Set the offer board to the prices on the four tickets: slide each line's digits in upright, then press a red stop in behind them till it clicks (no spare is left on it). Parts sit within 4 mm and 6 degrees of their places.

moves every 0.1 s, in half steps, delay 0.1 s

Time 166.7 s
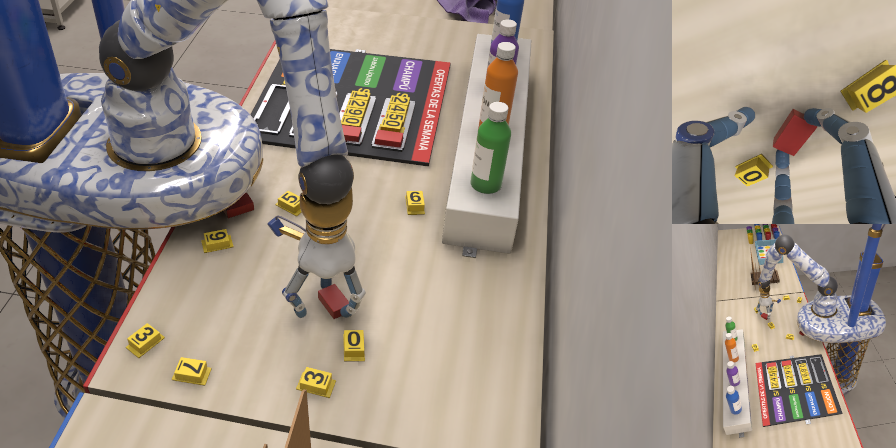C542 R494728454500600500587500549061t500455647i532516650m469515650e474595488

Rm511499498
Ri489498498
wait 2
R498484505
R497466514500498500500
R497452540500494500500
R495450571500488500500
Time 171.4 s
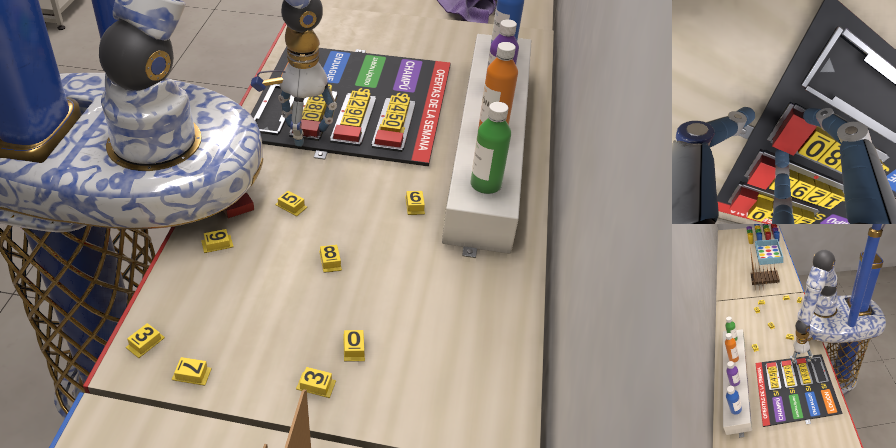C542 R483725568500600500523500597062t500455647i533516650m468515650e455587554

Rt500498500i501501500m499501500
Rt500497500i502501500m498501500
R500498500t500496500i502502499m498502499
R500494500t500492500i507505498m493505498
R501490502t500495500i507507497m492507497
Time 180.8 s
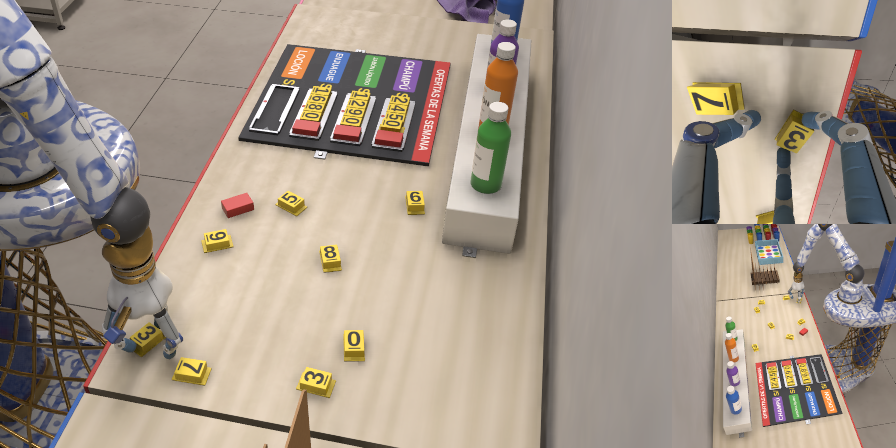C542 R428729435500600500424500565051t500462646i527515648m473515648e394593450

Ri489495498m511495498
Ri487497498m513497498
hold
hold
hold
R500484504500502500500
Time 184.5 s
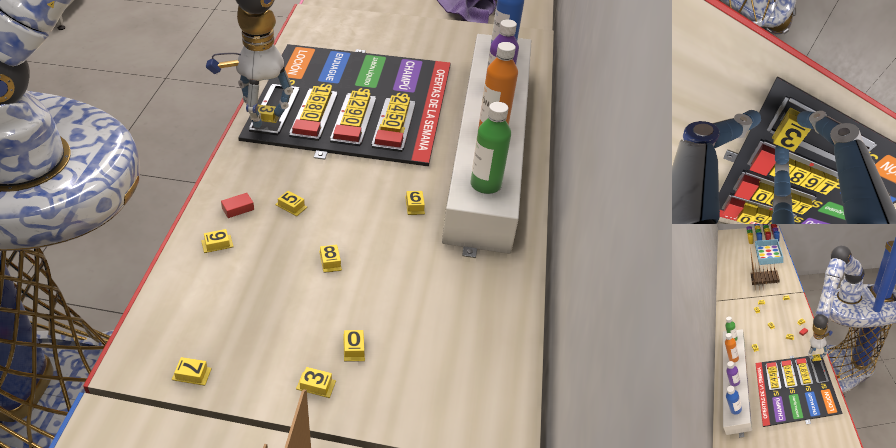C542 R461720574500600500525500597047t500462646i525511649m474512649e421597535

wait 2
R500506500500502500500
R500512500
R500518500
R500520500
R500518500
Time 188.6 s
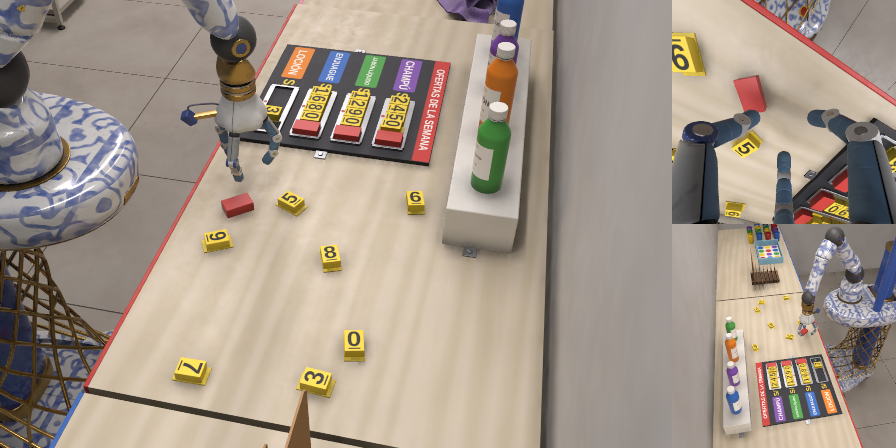C542 R456717522500600501523499597062t500461647i533519647m467519647e416585507

R481500371
R482500373498498501500e484494440
R482500373e484496440
R482500373500498500500e482500436
R483498371
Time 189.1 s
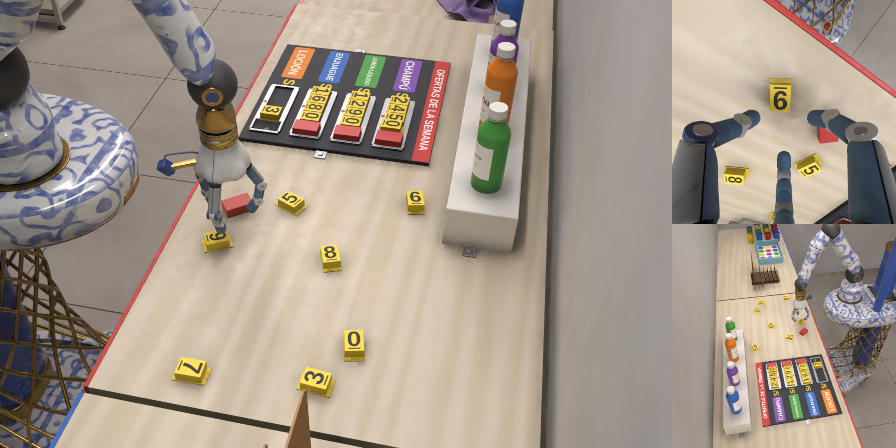C542 R451717489500600501522499598061t500461647i533519647m467519647e411583489

R483498371498498501500
R482500373
R482502373498498501500
R482500373
R484498372500498500500
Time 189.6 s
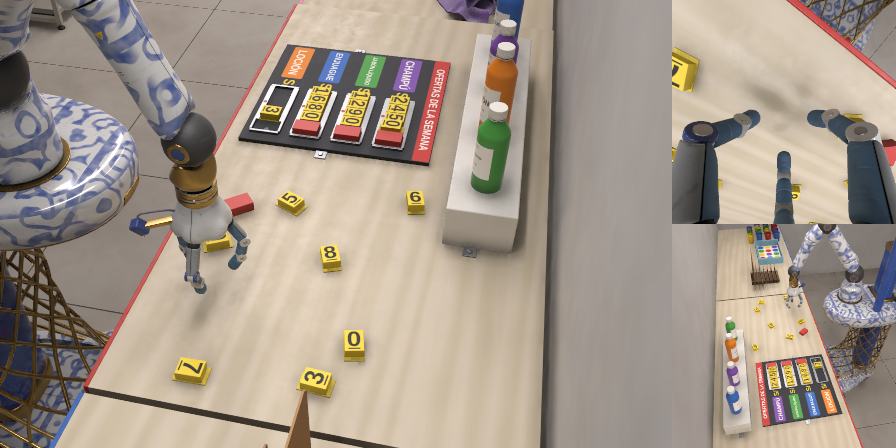C542 R447717454500600500520500598061t500461647i533519647m467519647e406586471

R482500373
R483500380
R485502390
R489508416497498499500
R492514445
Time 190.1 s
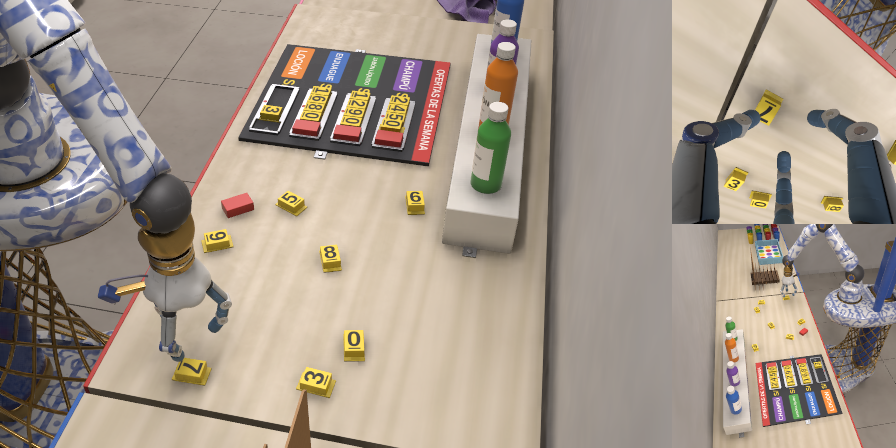C542 R443718425500600501519499598061t500461647i533519647m467519647e401593455

R497512473
R500508489
hold
hold
hold
hold
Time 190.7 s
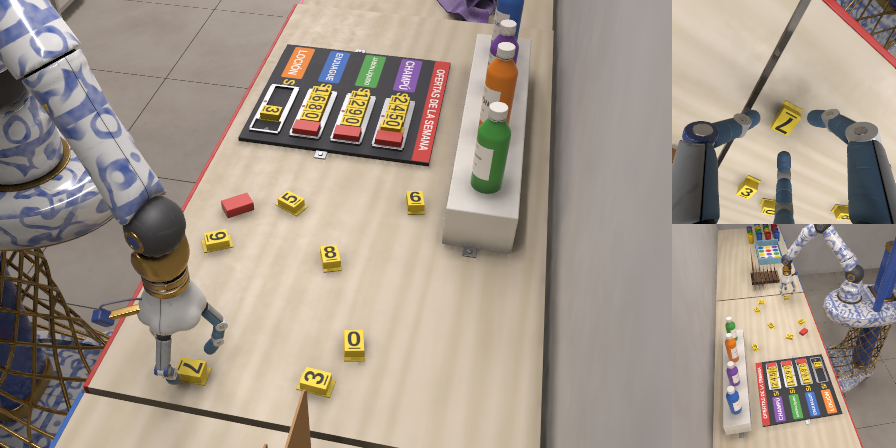C542 R443720421500600500518500598061t500461647i533519647m467519647e401595453

R504514490500502500500
R508528482500504500500
R505538487
R503534497
R500524500
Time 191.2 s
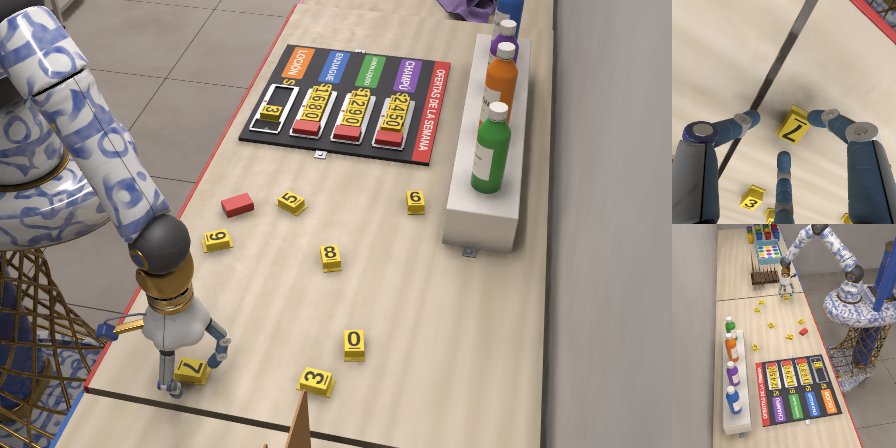C542 R444727419500600500520500598061t500461647i533519647m467519647e404600450

R500512500
R500504500
hold
R500500500
hold
Ri491495500m509495500
Ri492495501m508495501
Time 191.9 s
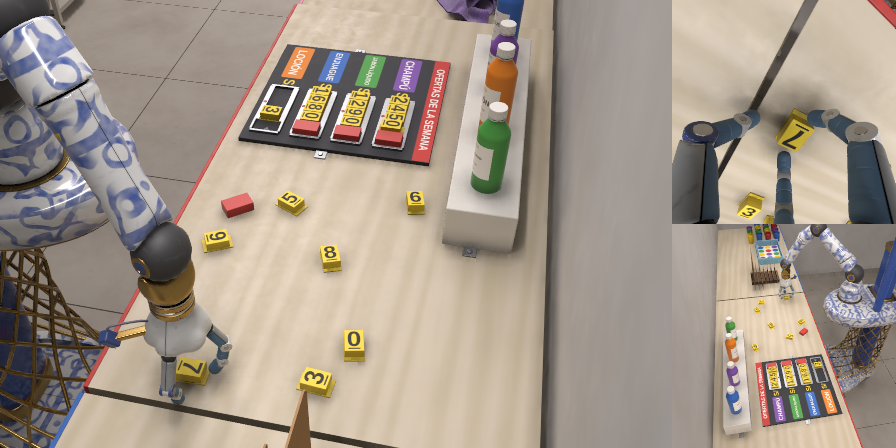C542 R444728419500600500520500598059t500461647i532519647m468518647e405601449

Ri492495501m508495501
Ri491495500m509495500
Ri491495500m509495500
Ri490495499m510496500
Ri488496498m512497498
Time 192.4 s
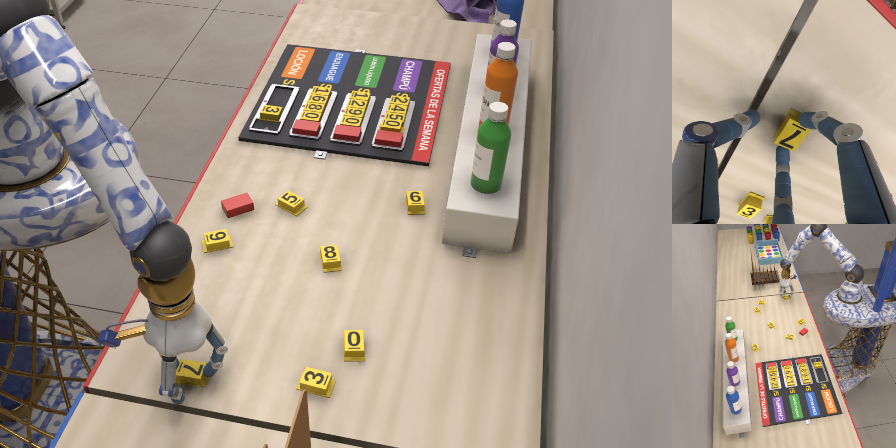C542 R444728419500600500520500598048t500461647i526512649m474512649e405601449

Rm512498498
Ri488498497
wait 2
R502486504
R502466514
R504452542
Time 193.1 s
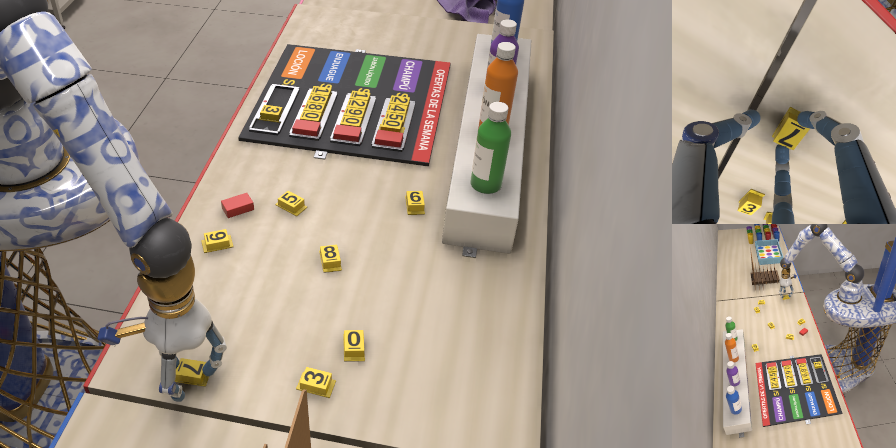C542 R444725420500600500520500598048t500461646i526512649m474512650e404598451

R508448570
R513464599
R515482619
R515494630501502502500
R513498631
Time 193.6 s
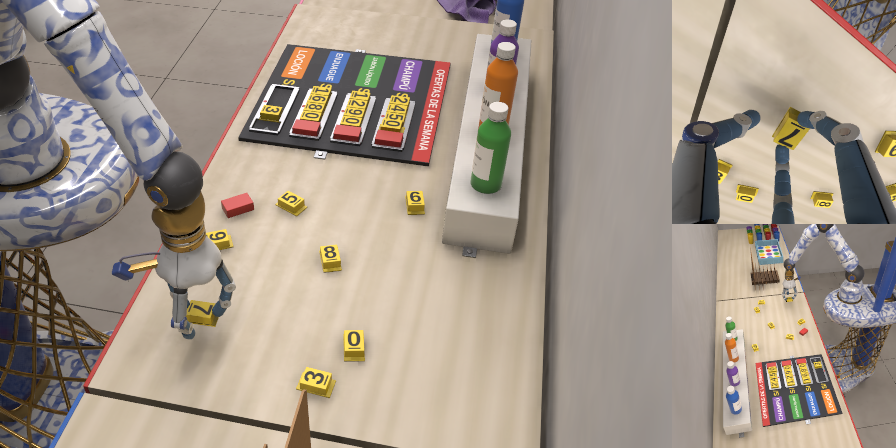C542 R447717446500600499521501598048t500461646i526512649m474512650e405588467

R515500630
R515500630
R515500630
R515500630502502499500e522490573
R517500629
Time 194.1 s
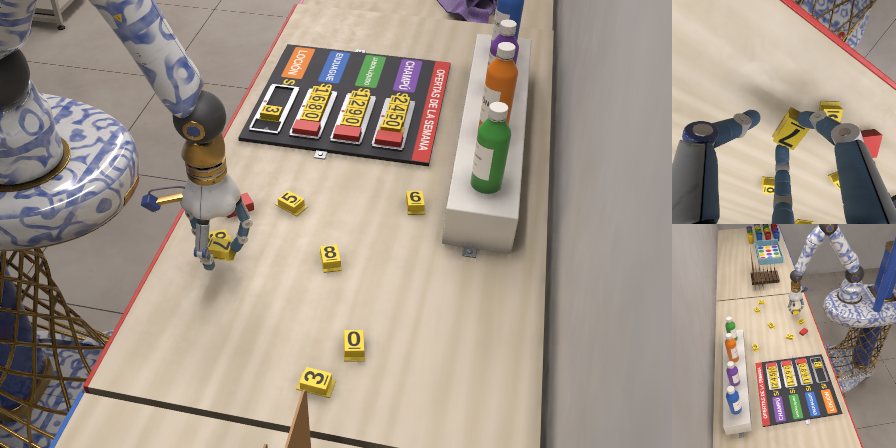C542 R451717481500600499522500598048t500461646i526512649m474512650e411584485

R517500629
R517500629
R515498630500502500500
R515500630
R515500630
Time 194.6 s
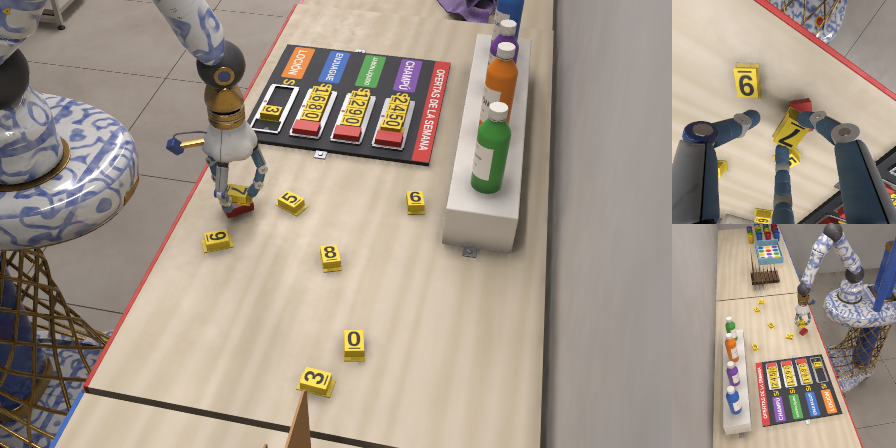C542 R455717515500600499523501597048t500461646i526512649m474512650e415584505

R517500629
R517500629
R517500629
R517500629502502499500
R517498625
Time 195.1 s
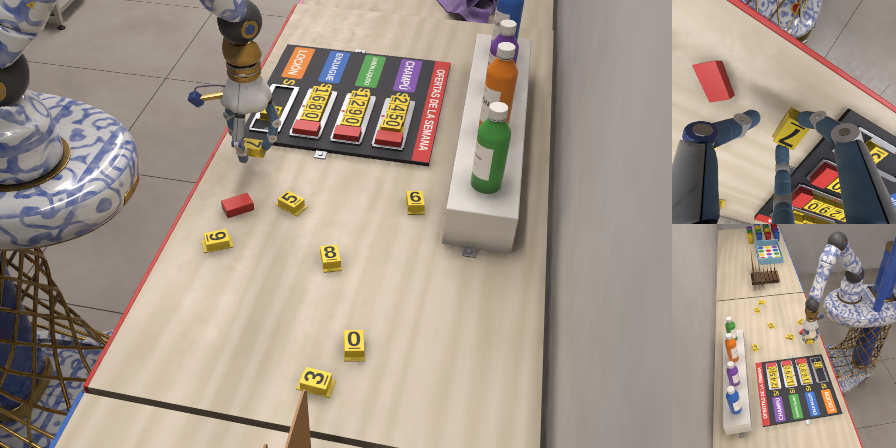C542 R459717550500600499524501597048t500461646i526512649m474512650e418589522

R513500616
R511500595
R508500572
R506504545
R504508524
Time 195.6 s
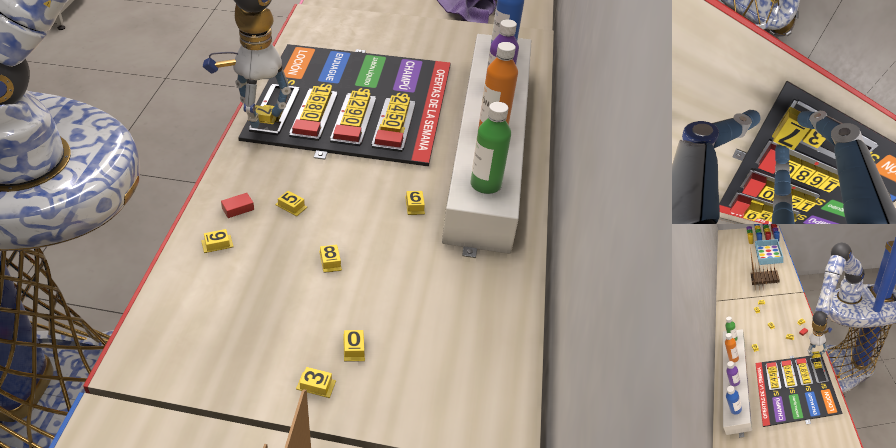C542 R461718572500600500524500597048t500461646i526512649m474512650e420596534

R502508510
R501504502
R500502500
hold
hold
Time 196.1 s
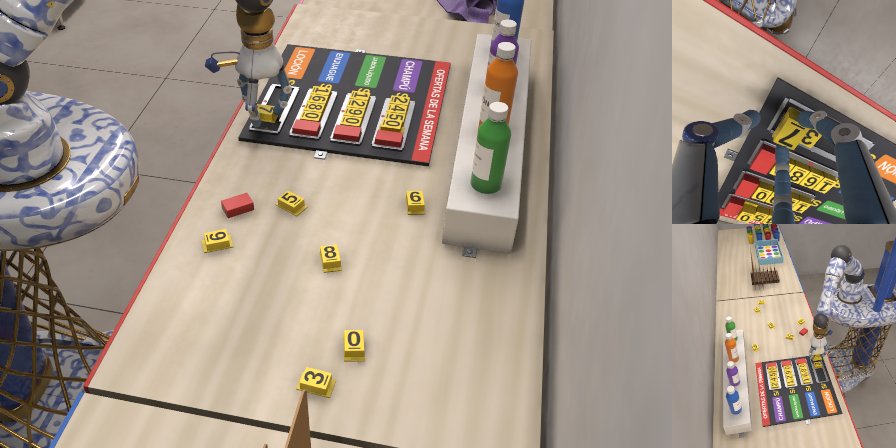C542 R461719574500600500524500597048t500461646i526512649m474512650e421597535

hold
R502506499500502500500
R504514498
R504520498
R502520499
R500518500
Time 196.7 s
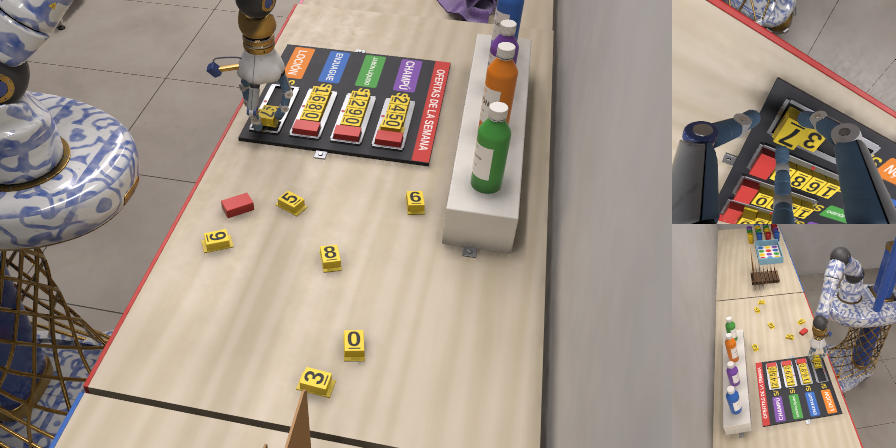C542 R462723574500600500525500597048t500461646i526512649m474512650e422599536

R500516500
R500512500
R500506500
R500502500
hold
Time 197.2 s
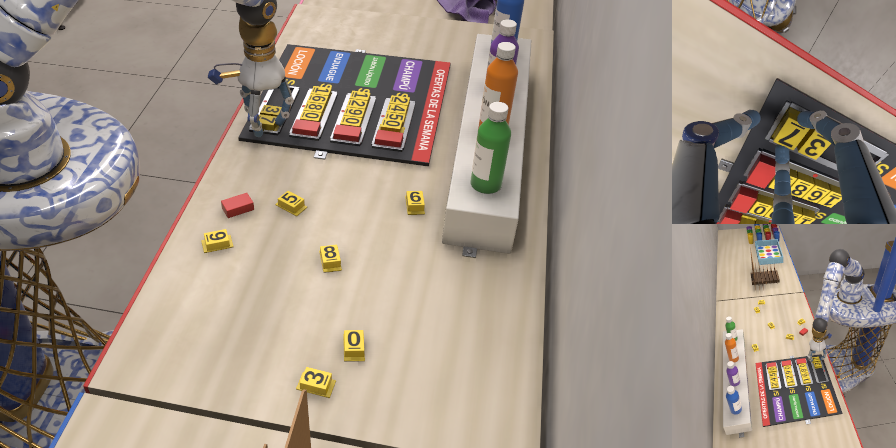C542 R462725574500600500525500597048t500461646i526512649m474512650e423601537

hold
R502500506
R504500514
R506500530
R510500539
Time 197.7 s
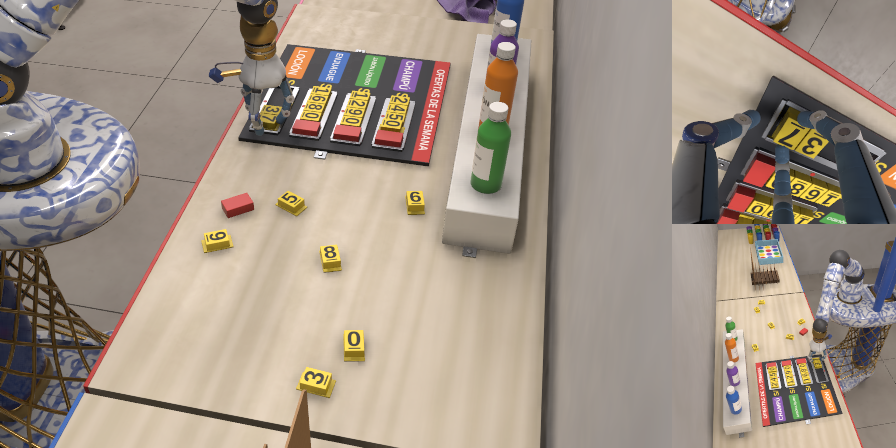C542 R463725577500600500525500597048t500461646i526512649m475512650e423602538

R508500536
R506500526
R503500512
R502500504
hold
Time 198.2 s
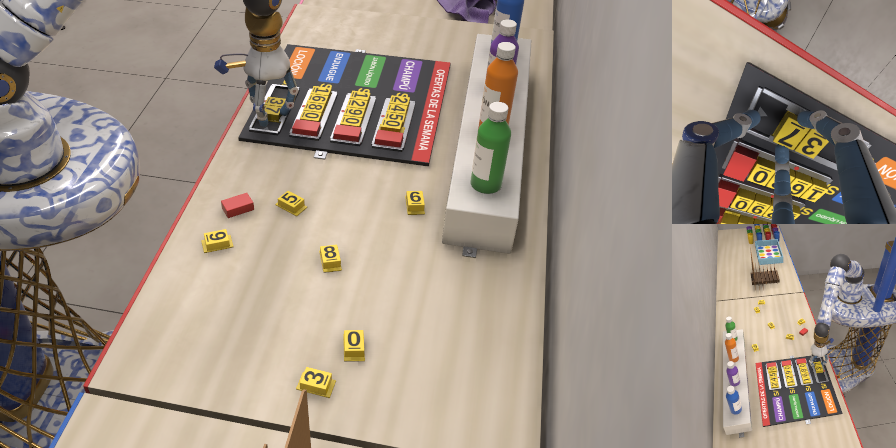C542 R464725583500600500525500597048t500461646i526512649m475512650e424605541

hold
Ri494499499m506499499
R500498500i499500500m501500500
R500496500t500499500i501501500m499501500
R500494500t500498500i501501500m499501500
R499480498t500497500i502501499m498501499
R498466490t500496500i502502499m498502499
R494462464500496500500t500493500i507505498m494505498
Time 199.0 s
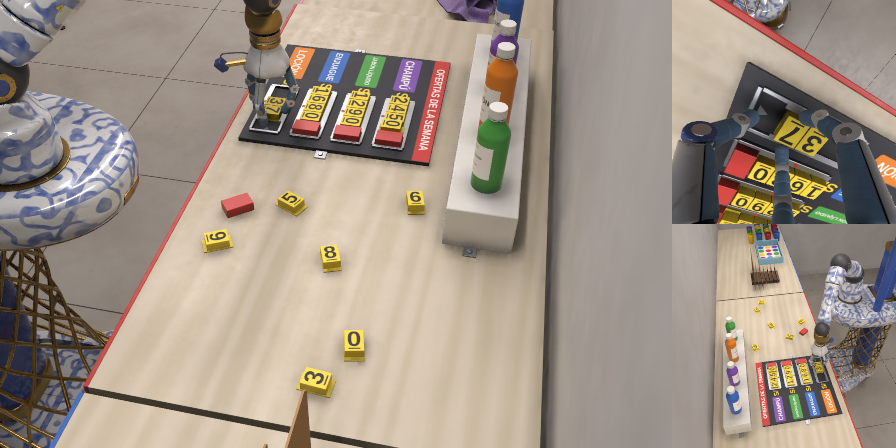C542 R464722582500600500525500597052t500459646i528513649m473513650e422602540

R488470434500490500500t500495500i508507498m492507498
R482482404500484500500t500498500i505505498m494506498
R477492382499482503500t500502500i501503499m497503498
R475498372499480503500t500504500m500501499e486462434
R475500372500478500500t500505500
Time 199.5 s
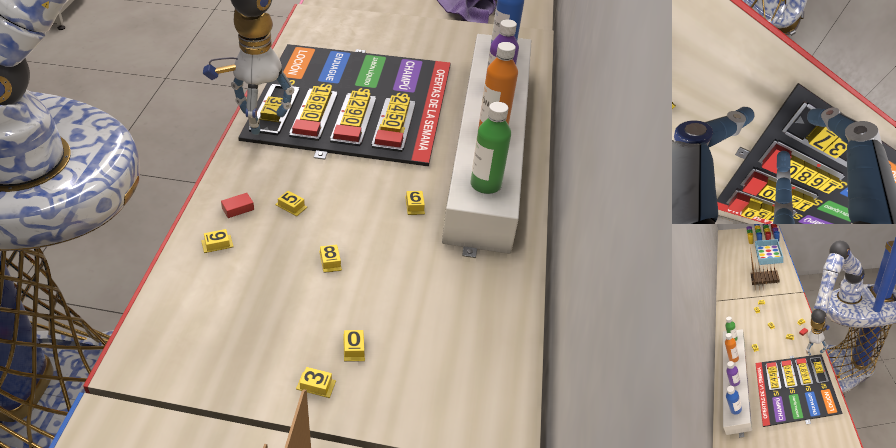C542 R460717560500600500514500599067t500455647i534519647m466519647e419591524

R473500373500478500500t500505500
R475498372498480501500t500504500
R475500372498480501500t500503500
R476500374498480501500
R476500374499480503500
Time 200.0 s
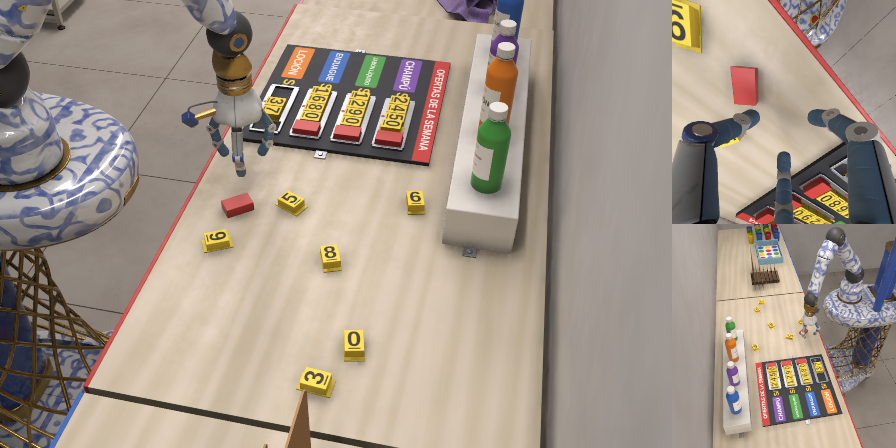C542 R454717526501600501494499600062t500461647i534519647m466520647e415584505

R476498374499478503500m501500500
R476500380500480500500
R477500393500482500500
R483508418498486501500
R490514444498490501500
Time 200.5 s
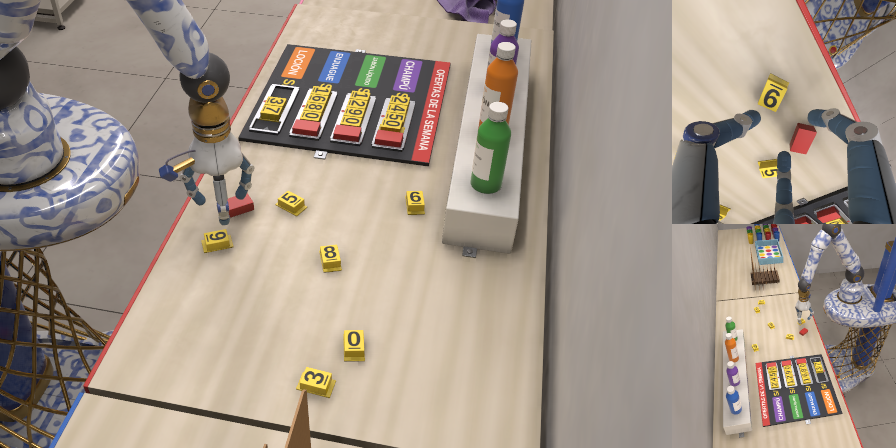C542 R448717495500600501477499597062t500461647i534519647m467520647e410583488

R497514471498494501500
R499506487
R499502498
hold
hold
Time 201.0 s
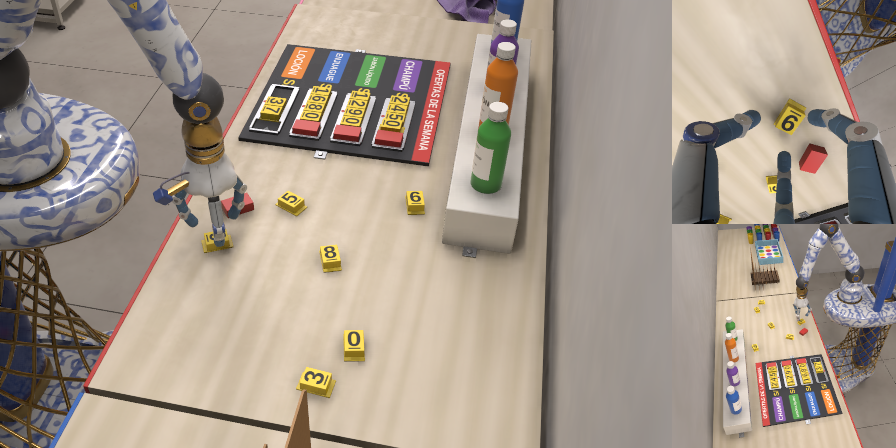C542 R447720490500600500473500596062t500461647i534519647m467520647e411584486

hold
R503514497
R504530494
R504538494
R501536497
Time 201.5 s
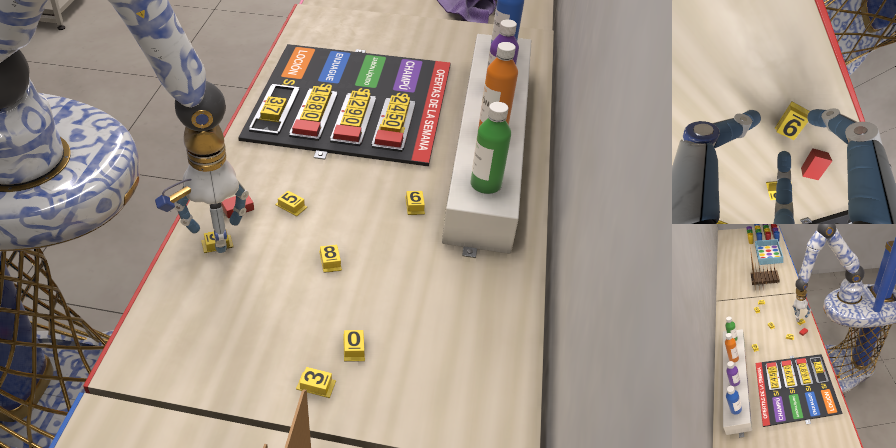C542 R448725489499600500473500596062t500461647i534519647m467520647e416587485

R498526501
R500512500
R500504500
hold
hold
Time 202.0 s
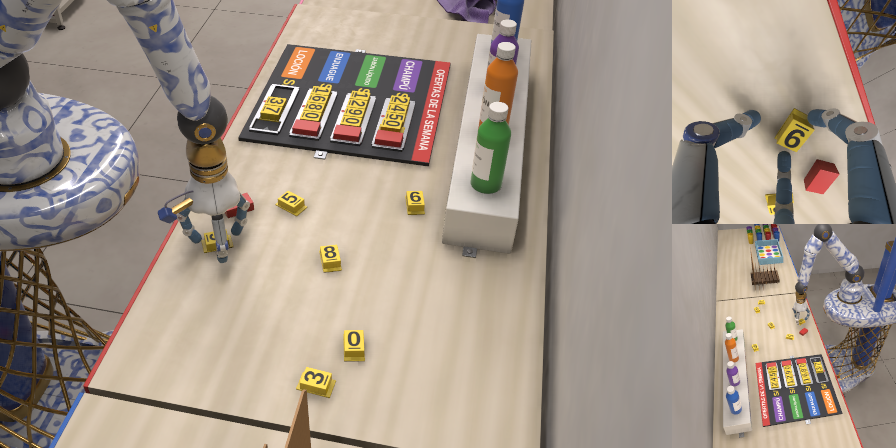C542 R448729489500600500473500596062t500461647i534519647m467520647e419590485

hold
Ri491495501m508495501
hold
Ri491495501m508495501
Ri490494499m510494499
Ri489494498m510494499
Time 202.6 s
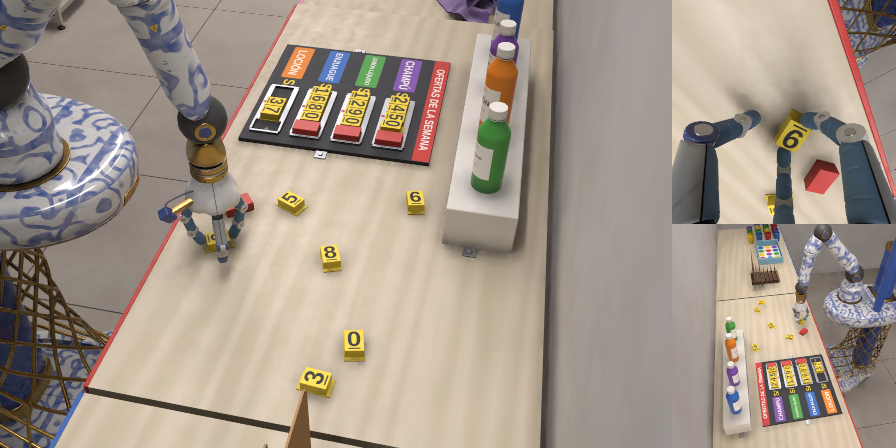C542 R448728489500600500473500596050t500461647i526514649m474514648e419590485

Ri488494497m512495498
Ri489497498
Ri489499498m511498498
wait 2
R500484504500502500500
R501466513
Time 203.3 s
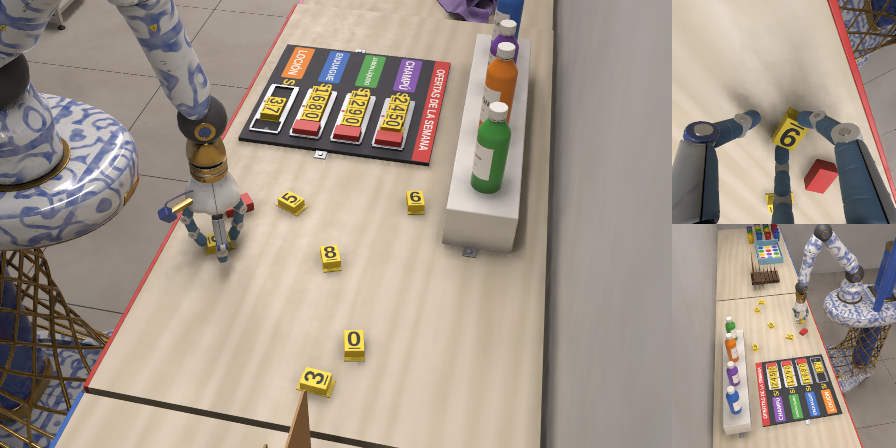C542 R448728489500600500473500596047t500461647i526511649m474512649e418589486

R505450539500506500500
R513448568500510500500
R519464598500516500500
R521482619500520500500
R523494629500524500500
